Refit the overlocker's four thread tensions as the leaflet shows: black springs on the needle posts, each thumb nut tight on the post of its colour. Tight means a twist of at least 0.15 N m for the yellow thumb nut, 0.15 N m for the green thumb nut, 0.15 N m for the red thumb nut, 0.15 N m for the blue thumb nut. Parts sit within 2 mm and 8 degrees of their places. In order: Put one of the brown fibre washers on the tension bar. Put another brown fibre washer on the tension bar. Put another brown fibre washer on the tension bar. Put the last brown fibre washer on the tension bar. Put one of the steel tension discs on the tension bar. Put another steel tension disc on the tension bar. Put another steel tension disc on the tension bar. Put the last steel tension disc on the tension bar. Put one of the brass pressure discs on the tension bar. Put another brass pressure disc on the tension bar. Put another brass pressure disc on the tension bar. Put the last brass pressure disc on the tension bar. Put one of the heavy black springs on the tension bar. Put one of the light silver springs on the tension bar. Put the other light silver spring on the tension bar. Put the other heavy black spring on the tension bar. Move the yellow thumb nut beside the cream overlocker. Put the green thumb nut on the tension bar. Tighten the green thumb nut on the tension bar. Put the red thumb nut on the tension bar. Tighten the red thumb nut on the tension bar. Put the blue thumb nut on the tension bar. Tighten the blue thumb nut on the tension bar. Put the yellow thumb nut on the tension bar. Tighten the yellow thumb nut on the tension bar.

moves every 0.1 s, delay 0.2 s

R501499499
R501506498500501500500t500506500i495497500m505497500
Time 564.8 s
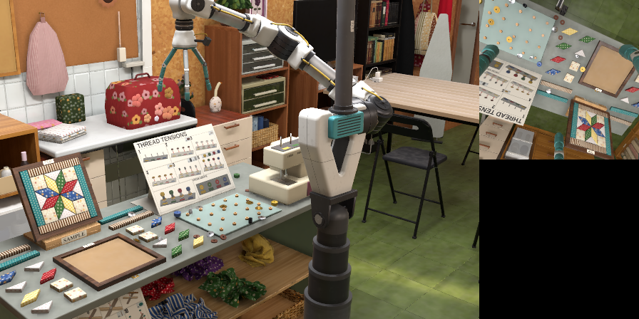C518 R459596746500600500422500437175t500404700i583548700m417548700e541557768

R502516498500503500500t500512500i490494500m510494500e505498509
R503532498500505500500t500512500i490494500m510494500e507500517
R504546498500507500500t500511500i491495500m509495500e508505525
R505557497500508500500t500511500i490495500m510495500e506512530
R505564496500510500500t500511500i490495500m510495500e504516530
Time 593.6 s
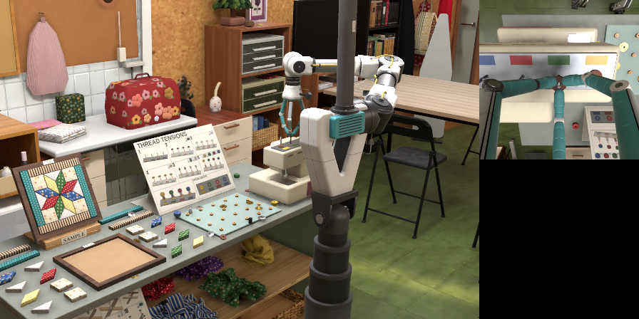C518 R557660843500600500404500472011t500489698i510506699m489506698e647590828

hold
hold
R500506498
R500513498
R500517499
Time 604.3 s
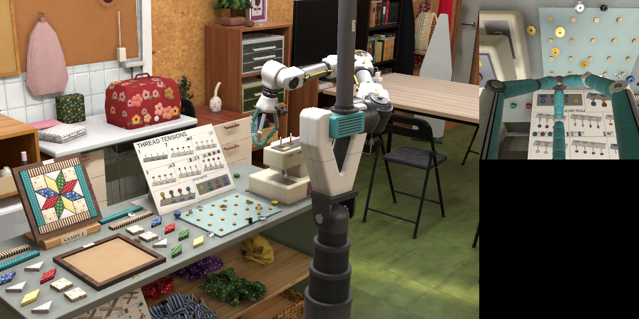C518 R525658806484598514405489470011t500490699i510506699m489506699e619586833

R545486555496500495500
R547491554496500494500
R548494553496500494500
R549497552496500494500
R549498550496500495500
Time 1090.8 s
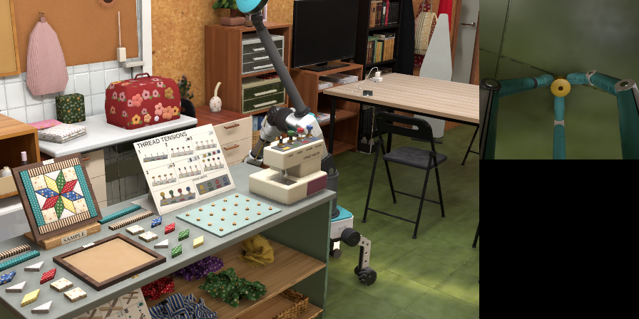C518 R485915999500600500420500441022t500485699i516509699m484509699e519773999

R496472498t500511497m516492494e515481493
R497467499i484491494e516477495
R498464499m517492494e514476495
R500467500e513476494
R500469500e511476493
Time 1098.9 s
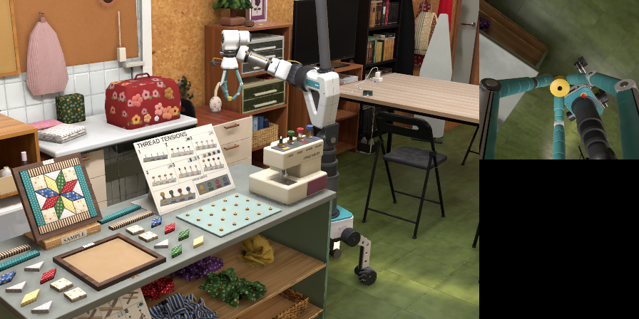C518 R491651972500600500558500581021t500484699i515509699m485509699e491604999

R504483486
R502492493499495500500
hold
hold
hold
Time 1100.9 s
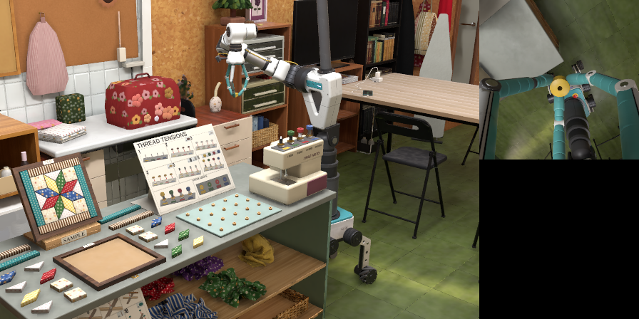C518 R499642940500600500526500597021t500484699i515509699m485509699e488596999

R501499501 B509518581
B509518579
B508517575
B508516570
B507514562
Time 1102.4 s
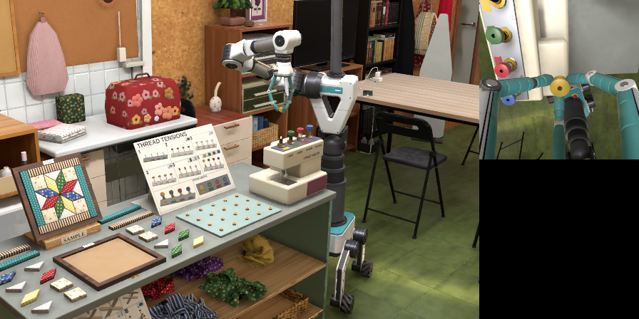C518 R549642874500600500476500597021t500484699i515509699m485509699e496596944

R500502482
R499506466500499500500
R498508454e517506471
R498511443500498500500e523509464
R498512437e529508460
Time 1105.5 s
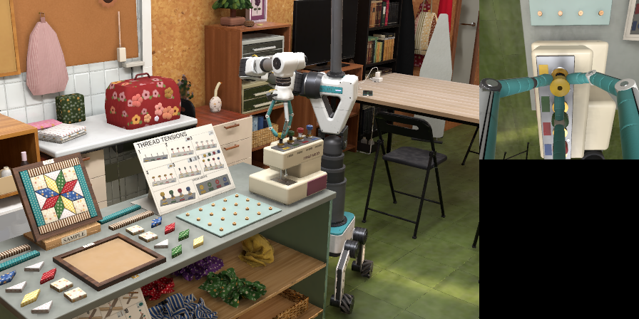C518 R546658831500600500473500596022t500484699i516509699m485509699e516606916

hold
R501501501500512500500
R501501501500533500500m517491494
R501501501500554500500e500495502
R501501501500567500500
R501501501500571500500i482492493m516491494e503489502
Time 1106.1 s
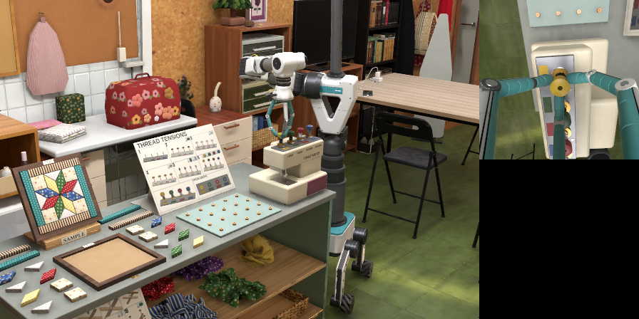C518 R546658831500600500491500600021t500484699i516508698m485509698e516605917

R501501501500573500500
R501501502500573500500
R502501501500573500500e504490502
R502501501500573500500
R502501501500572500500
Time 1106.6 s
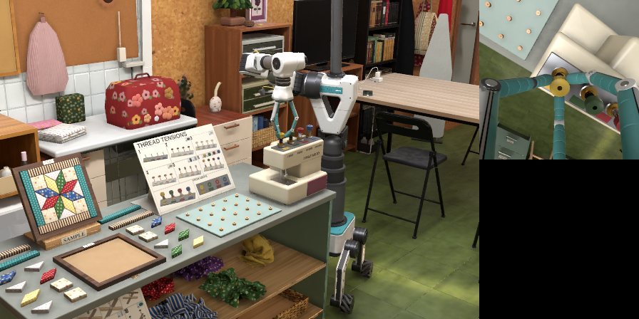C518 R546658832500600499579500561021t500484699i515508698m485509698e517601918

R502501501500572500500e505490502
R502501501500573499500
R502501500500573500500e508487502
R502501500500573499500
R502501500500573500500e509487501
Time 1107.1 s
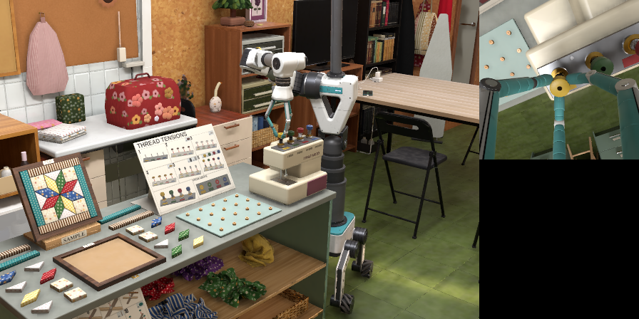C518 R545658832499600500597500475021t500484699i515508698m485509698e518596919

R502501500500573500500
R502501500500573500500m515490494e510486502
R502501500500572500500
R501501500500572500500e511487502
R501501500500572500500
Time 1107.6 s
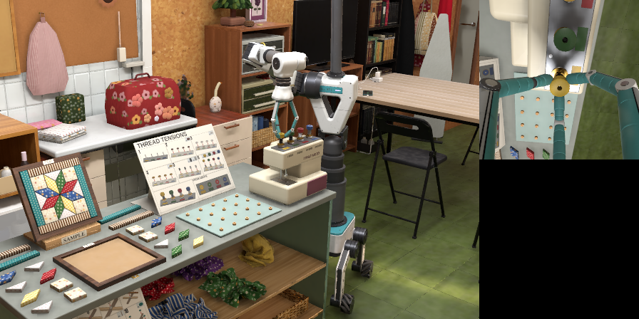C518 R546658832500600500529500404021t500484699i515508698m485509698e522591921

R501501500500573500500e513486502
R501501500499573500500
R501501500499573500500e515484502
R501501500499573500500
R501501500500573500500e510494498
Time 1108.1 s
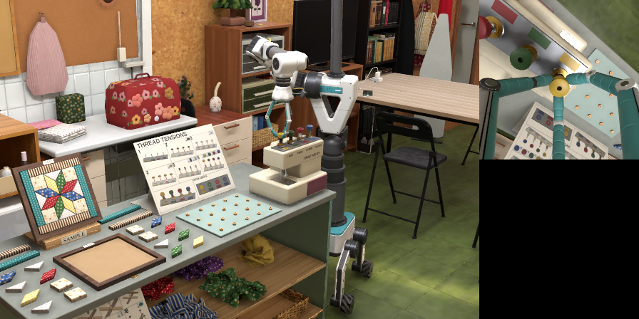C518 R546658832500600500433500425021t500484699i515508698m484508698e526584922

R501501500500573500500i484492495m517492494e505499497
R501501500500572500500e502501498
R501501501500572500500
R501501501500560501500
R501501501500539501500
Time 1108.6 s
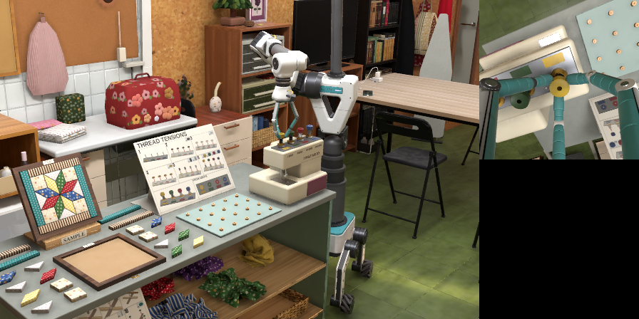C518 R546658832500600500402500518021t500484699i515509698m485509698e530580923

hold
R500501501500506500500
hold
hold
Rt500506498i491496497m508495497
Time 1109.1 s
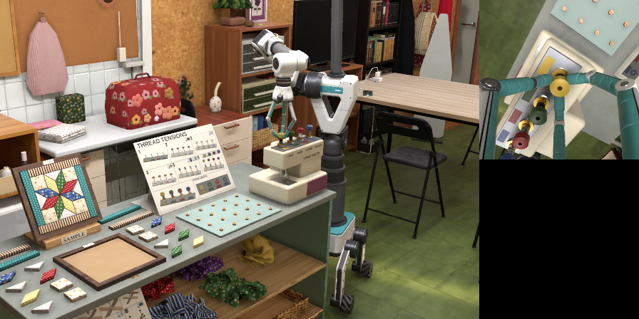C518 R546658832500600500425500566021t500484699i515509698m485509698e532578923

R501501501500495500500t500501500i500500501m501500500
R501501501500477500500t500499500i501500500m499501500
R501501501500455500500t500499500i502501500m499501500e490511496
R501501501501439501500t500498500m499501500
R501499501500432501500t500497500i502501500m498501500
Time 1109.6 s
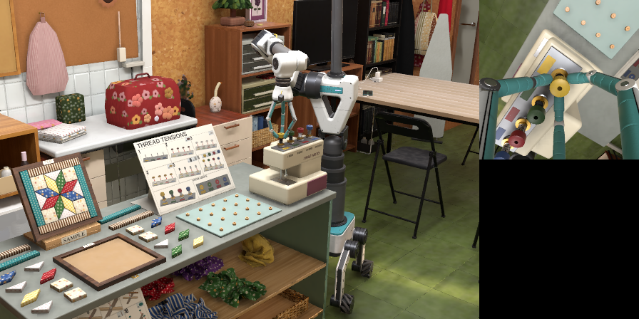C518 R546658832500600500413500550025t500482699i517510699m483510699e530580923

R502498501500430501500i501501500m498501500e485518495
R501498501500430500500t500497500i501501500m499501500
R501499500500430500500i501501500m499501500e488518494
R501500500500430500500t500498500
R501499500500430500500i502501501m499500501e491516495
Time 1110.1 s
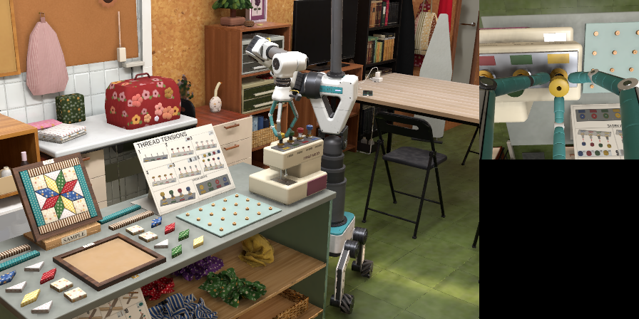C518 R546658832500600500410500456031t500478699i518511699m481511699e524586922

R502499501500430500500
R502499501501430500500
R502499501501430500500e493518494
R501499500500430500500
R502499500500429500500e495515495
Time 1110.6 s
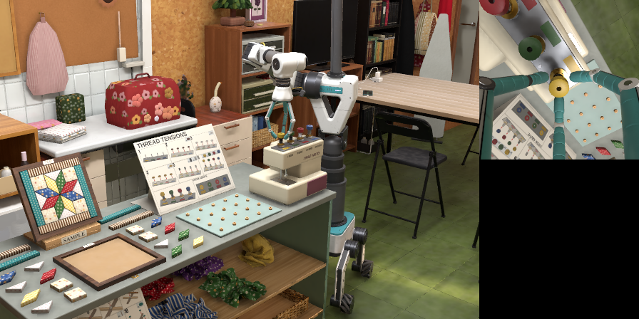C518 R546659832500600500488500401034t500477699i520512700m480511700e520593920

R502499501500429500500
R501499501500430501500e496513496
R501499501500430501500
R501499501500430500500e497512496
R502499501500430500500
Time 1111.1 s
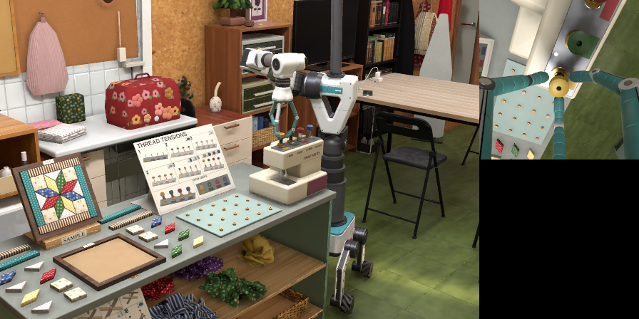C518 R546659832500600500570500429034t500477699i520512700m480511700e518597919

R501499500500430500500
R502499501500430500500e497513494
R501499501500429501500
R502499501500429501500e500510495
R502499501500429500500
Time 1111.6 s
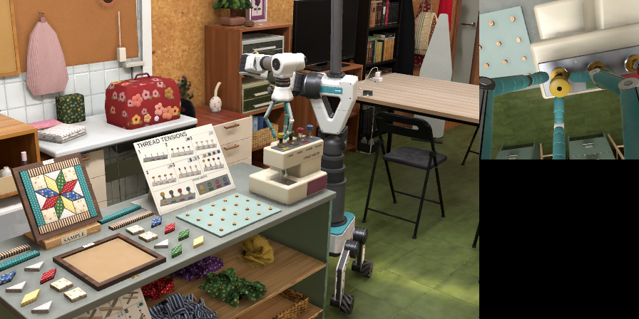C518 R546658832500600500598500521034t500477699i520512700m480511700e516602918

R502500500500430500500e499511496
R501499500500430500500
R501498501500430500500e499509498
R502498501500433500500
R502499501500452500500
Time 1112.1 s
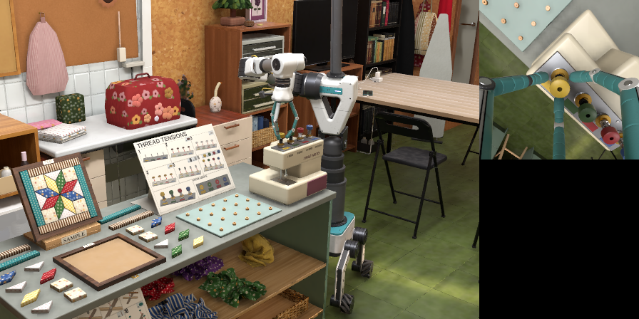C518 R546658832500600500526500597034t500477699i520512700m480511700e515607916

hold
hold
hold
R501499501500499500500
hold
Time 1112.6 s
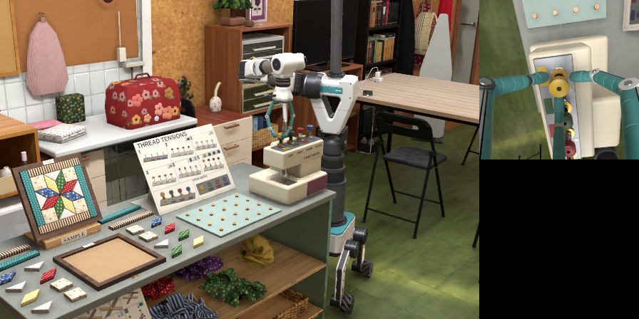C518 R546658832500600500484500599034t500477699i520512700m480511700e515609916

hold
hold
R502498500t500504500i496497500m505497500
R502497500
R502496500500501501500t500504500i495497500m505497500
R501496500t500504500i495498500m501500500
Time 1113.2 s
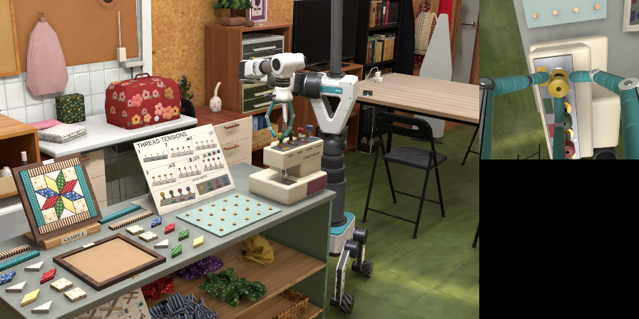C518 R546658832500600500483500599032t500478699i520511700m481511700e515609916

Rt500504500i499500499
R501498500500504500500t500501500i498499499m503498499
R501498501499523500500t500504498i492495497m511494496e500496501
R502498501499544500500t500509497i485491495m517490494
R501498501499561500500t500511496i484491494m517489493
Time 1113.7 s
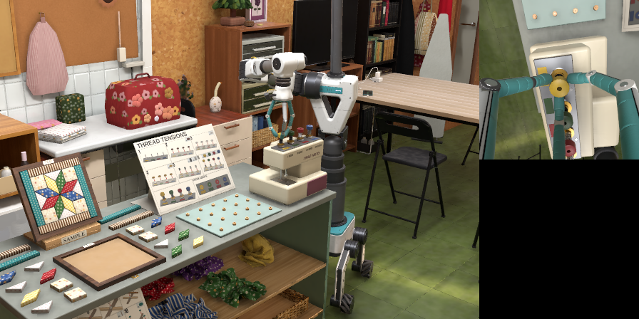C518 R545658831500600500485500599025t500482700i516510700m483510700e516608915

R501498500500568500500t500508498i487494496m513490495e504492500
R501498500500570500500t500508497i485494495m514490494
R502498500500571500500t500509497i484494495m515489494e504489501
R502499501500571500500t500510497i482492494m516487493
R501498500500571500500t500511497i481492493m517487493
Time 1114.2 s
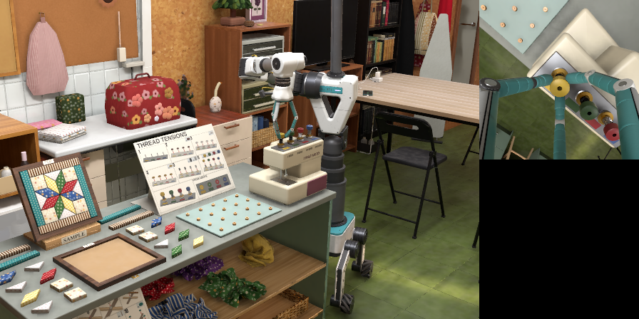C518 R545658832500600500566500575022t500484699i516508699m486510700e516604917

R501498500500570500500i480492493e504491501
R502498500500570500500
R502498500500570500500t500511496e505488503
R502499500499571500500
R501498500500571500500
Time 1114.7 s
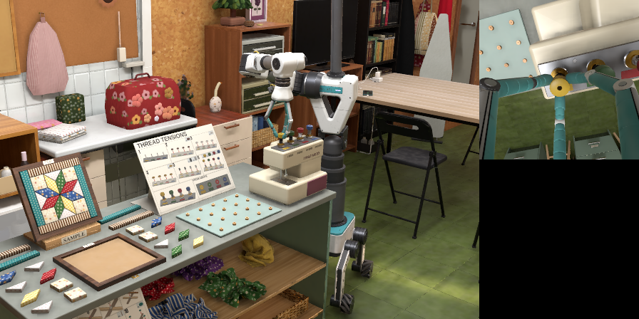C518 R546658832500600500600500495021t500484699i516508699m486509700e517601918

R501498500500571501500e506489503
R501498500500570500500t500513496i480494493m516488493
R501498500500570501500e508486504
R501498500499571500500
R501498500500571500500e509487501
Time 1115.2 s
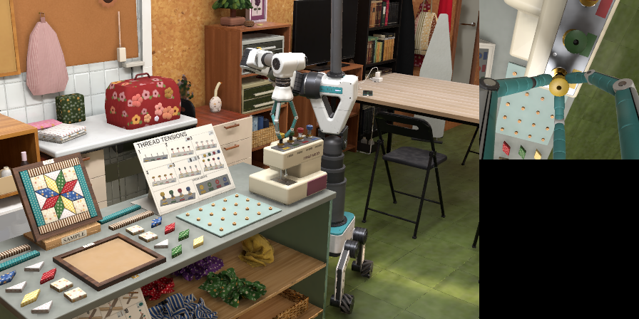C518 R546658832500600500550500413021t500483699i515507699m486509700e519596919

R501498500500571500500
R501498500500570500500e510487502
R501499500500570501500
R501498501500571501500e511487502
R501498501500571501500
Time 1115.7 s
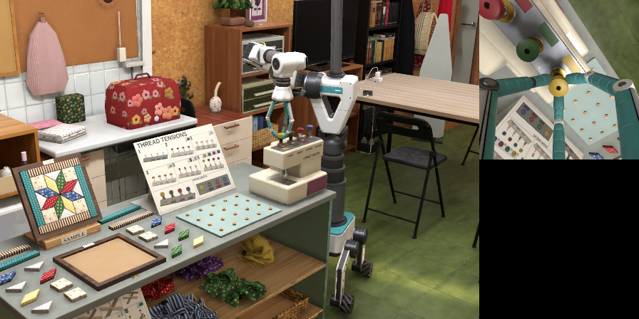C518 R546658831500600500454500411021t500483699i514508699m485508700e522590920

R501498501499571500500e512485502
R501498501499570500500
R501498501499570500500e516484502
R501499501500570500500
R501498501500567500500
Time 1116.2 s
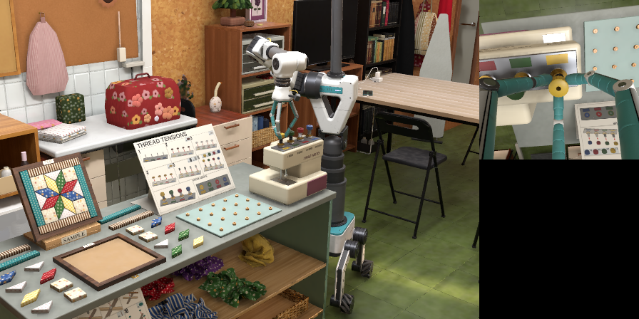C518 R546658831500600500400500491021t500483699i514508699m484508700e526584922

R501498501500549500500
hold
Ri483493494m519489493
hold
hold
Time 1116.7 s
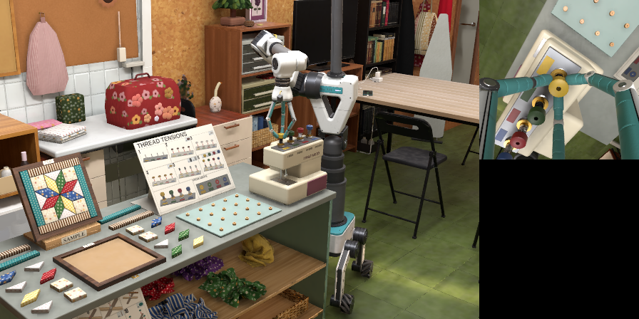C518 R545658832500600500426500567021t500483698i514508699m484508700e531579923

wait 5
Rt500506498i491496497m510494496
R501497501500496500500t500501500i500500501m500500501
R501498501500477500500t500499500i501501500m499500500e497505498
R501498501500456500500t500498500i501501500m499501500
R501499501500439501500i502501499m499501499
R502499501500432501500t500498500m499502500e485518495
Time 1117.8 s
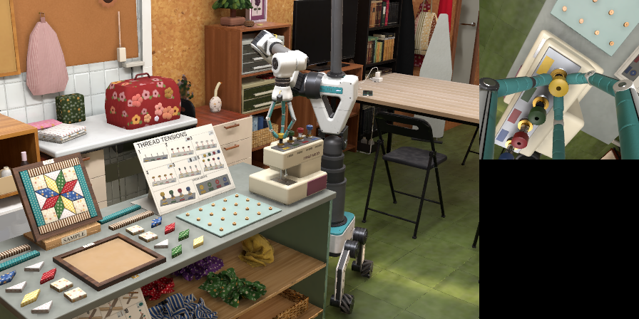C518 R545658831500600500418500558025t500481699i515510700m482508701e531580923

R501499501500430500500t500497500i503501500m497502500
R502499501500430500500i502501500m498501500e487517495
R502499501500430500500i502501500m498501500
R501499501500430500500i502501500e489517495
R501499500500429500500
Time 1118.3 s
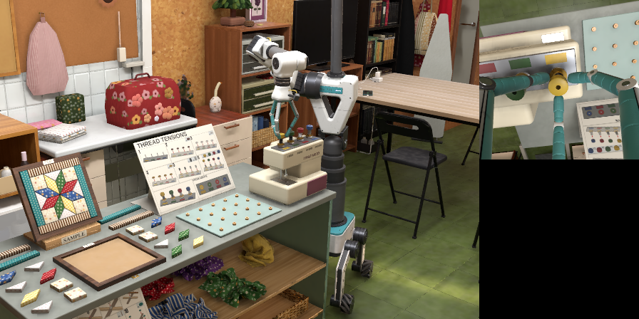C518 R545658832500600500403500476031t500478699i518511699m480511700e525585922

R501499500500429500500m500501499e492517493
R502499501500429500500
R502499501500430500500e494515494
R502499501500430501500t500499501
R501499500500430501500
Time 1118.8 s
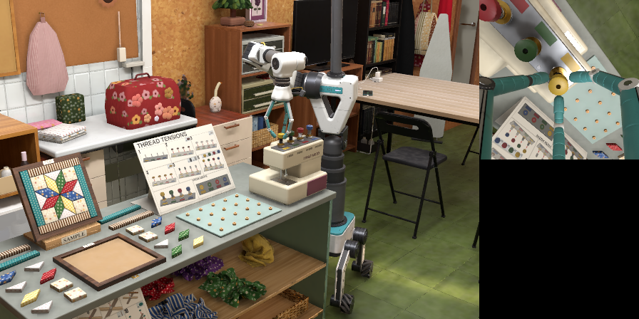C518 R545658832500600500478500402034t500477699i520512699m479512699e520593920

R502499501500429501500e496514493
R501499501500429500500
R501499501500429500500
R502499501500430500500e496514496
R501499500500430501500
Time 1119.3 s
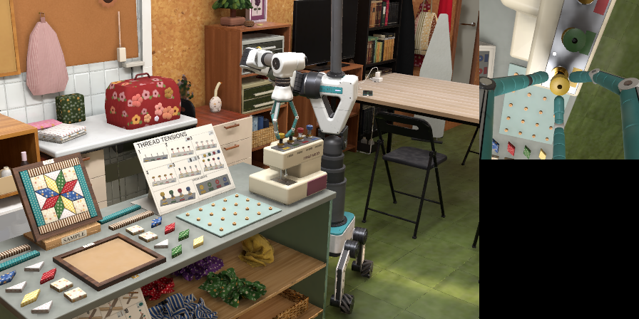C518 R545658831500600500563500422034t500476700i520512699m479512699e518597919

R502498500500430501500e499511496
R502498501500429501500
R502499501501429500500e499511495
R501500501501430500500
R501499501500430500500
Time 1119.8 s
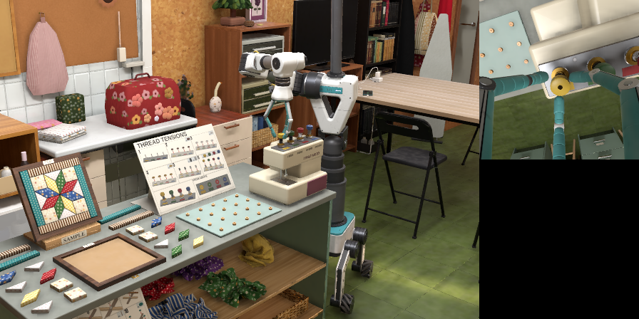C518 R545658831500600500599500511034t500476700i520512699m479512699e516602918

R502499501500430500500e499511496
R502498501500429500500
R502499501500429501500e501507496
R502499500500433500500
R501499500500452500500
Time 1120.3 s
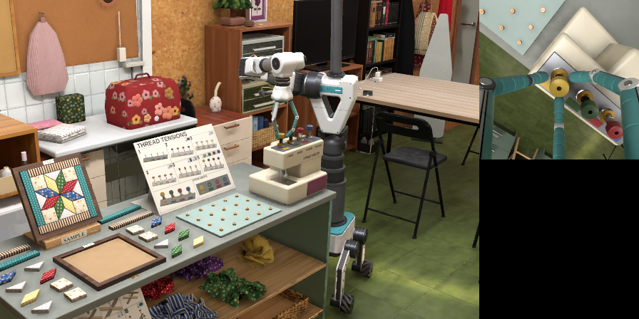C518 R545658832500600500545500589034t500476700i520512699m479512699e516606916

R501498501500474500500
hold
R502499501
hold
hold
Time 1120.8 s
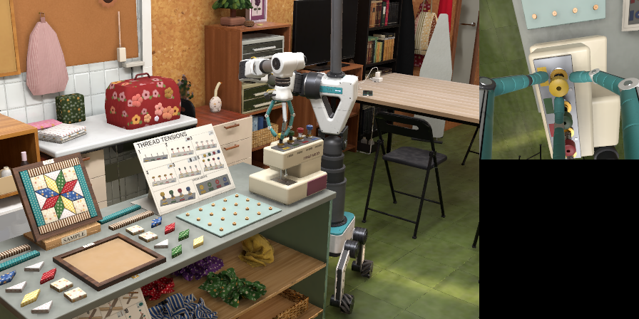C518 R545658832500600500484500599034t500476700i520512699m479512699e516608916

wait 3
R502500500
hold
hold
R502498501t500506499i496498500m504498500
hold
Rt500505500i496498500
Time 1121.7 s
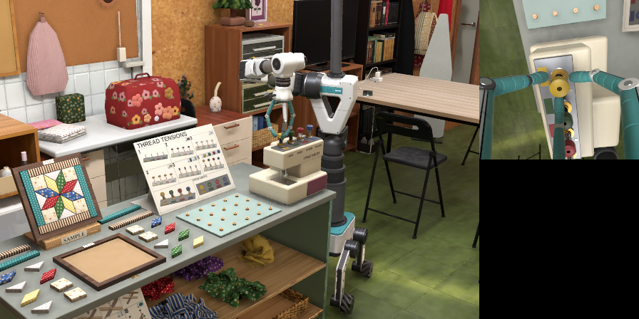C518 R546658831500600500484500599034t500476700i520512699m479512699e516608915

Rt500504500i496497500m504498500
Rt500504500m504498500
R502499501500504500500t500499500i500499500m499500500
R502499501500523500500t500505499i493496498m506496498
R501499501500544500500t500511496i487493495m512493495e501494502
R501499501499561500500t500513496i484492494m514491495
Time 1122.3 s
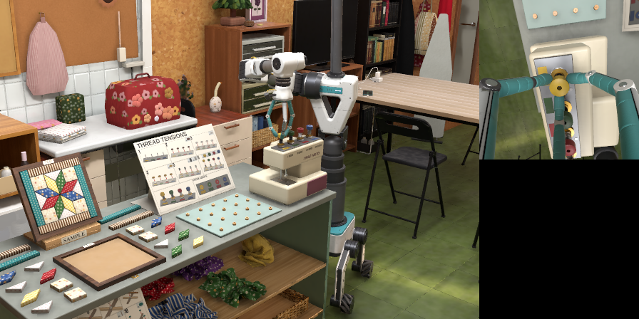C518 R546658832500600500486500599025t500482700i516509700m483510700e516608916

R501498501499568500500i484492494
R502498501500570500500e502492502
R502499500500570500500t500512496i484492494m514491495
R502498500500571500500i483491493m515490494
R502499501500571500500t500512496
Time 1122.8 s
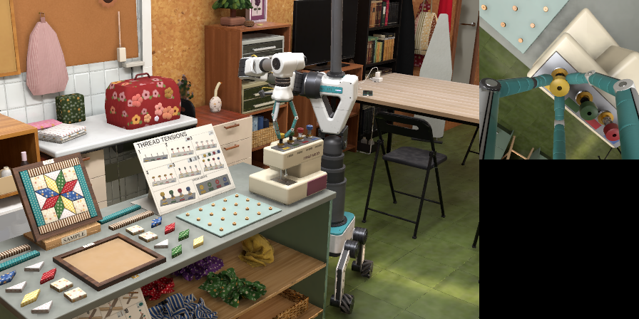C518 R545658832500600500558500581021t500484699i515508699m485509699e515606917

R502498501500571500500t500513496i482491493e504490501
R502498500500570500500
R502498500500570500500e506486502
R502499500500570500500
R502498500500571500500e506488502
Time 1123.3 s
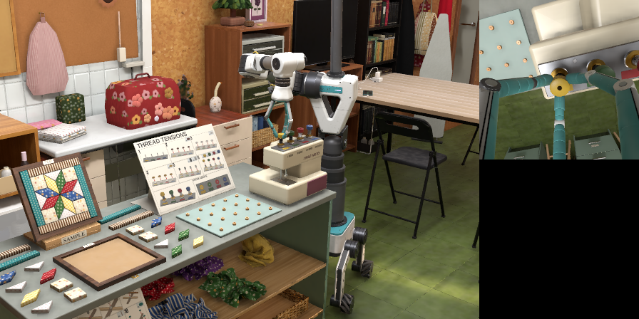C518 R546658832500600500599500485021t500484699i515508699m485509699e517601918

R502498500500571500500
R502499500500571500500e506488503
R502499500500570500500
R502498500500570500500
R501499500500571500500e507488503
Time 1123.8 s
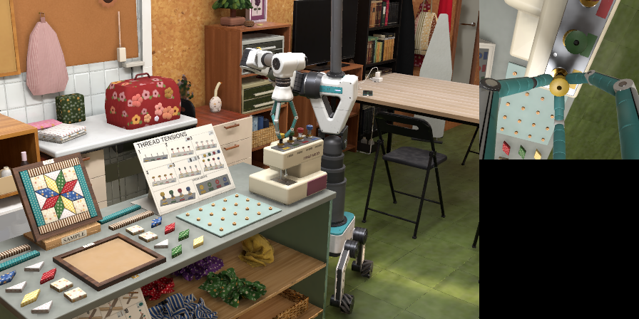C518 R546658832500600500541500409021t500484699i515508699m485509699e519595919

R501499500499571501500
R501498500499571501500
R501499500500570500500e510487502
R501499500500570500500
R501498500500571500500
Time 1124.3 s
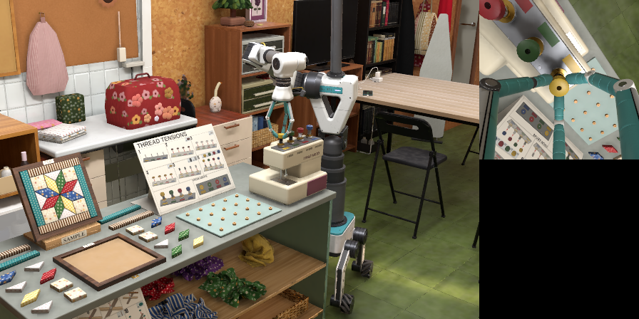C518 R546658832500600500445500416021t500483699i515508699m485509699e522590921

R501498500500571501500t500512496i484493494m513491495e512487503
R501499500499571500500t500513495i482492493m515490494
R501499501499570500500m516490494e514485501
R501499501500570500500t500513496i483491494
R501498501500567500500m517491494e517487500
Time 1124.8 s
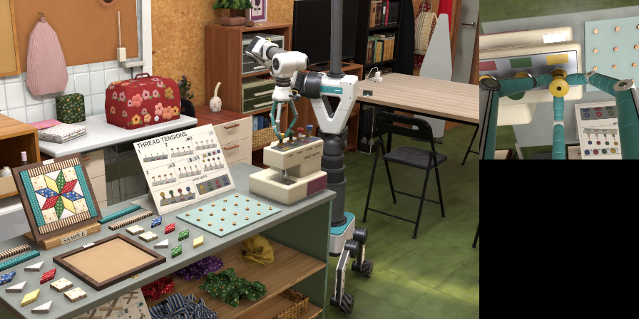C518 R546658831500600500400500501021t500484699i514509699m484508699e527583922

R501498501500548501500t500511497i485492495m515492495
R501498501500527501500t500510497i487492495m513493495
Rt500509498i488494496m511494497
hold
hold
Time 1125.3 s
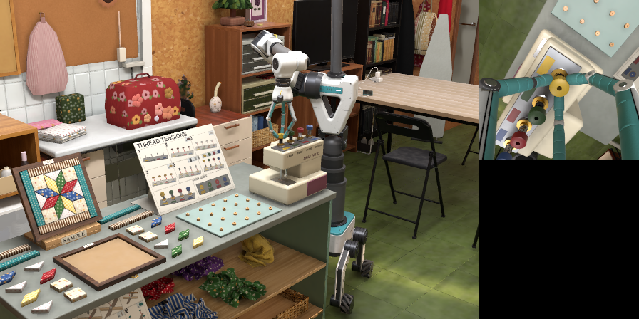C518 R546658832500600500424500566021t500484699i514509699m485509699e532579923

Rt500509497m511493496
Rt500504499i494497498m506496498
R501499501500499500500t500500499i500499500m501500500
R501499501500487500500t500499500i501500500m499501500
R501499501500466500500t500499500i501501500m499501500
R501499501500446500500t500498500i502501500m498501500e487514497
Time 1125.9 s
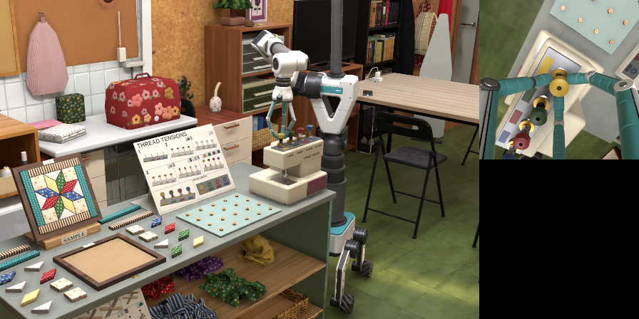C518 R546658832500600500424500565024t500482699i516509700m483509700e532579922

R502499501500434500500t500498500i502502500m498502500
R502499501500431500500t500496500i503502500m497502500e486516497
R502499501500430500500m499501500
R501499501500430500500i502501500m499500500e488517494
R502499500500429500500
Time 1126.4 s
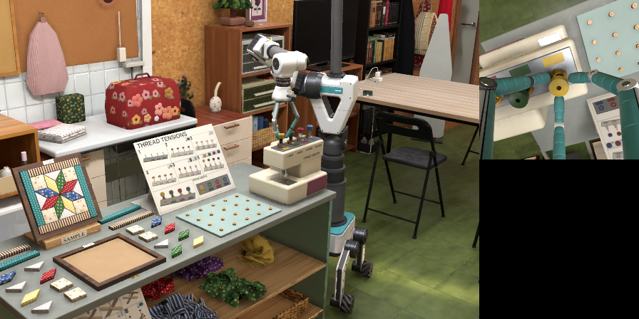C518 R546658832500600500400500495032t500478699i518511700m480512700e527584922

R501499500500429500500i501500500e490517495
R502499500500429500500
R501499501500430500500
R502499501500430500500e493516494
R501499501500430500500
